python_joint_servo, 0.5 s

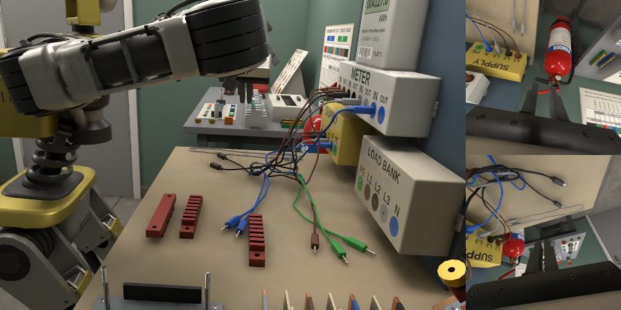R joints 105 25 -88 110 100 -53 8, 381 89 192, 12 63 -76, -98 18 0, 5. L joints 137 72 -111 112 89 -74 35, 483 326 266, 64 -5 -77, 8 100 0, 21. Torso joints 355. Base. Camera 306 -764 334, 5 95 -32, 100 -4 4
right.servo_j([1.836, 0.430, -1.539, 1.926, 1.753, -0.924, 0.143])
right.gripper.move(0.005)
left.servo_j([2.390, 1.255, -1.933, 1.948, 1.557, -1.300, 0.618])
left.gripper.move(0.021)
torso.move(0.355)
base.move(0.000, 0.000, 0.000)

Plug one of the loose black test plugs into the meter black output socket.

right.servo_j([1.571, 0.360, -1.483, 1.837, 1.953, -1.045, -0.571])
right.gripper.move(0.008)
left.servo_j([2.391, 1.253, -1.933, 1.946, 1.559, -1.302, 0.617])
torso.move(0.354)
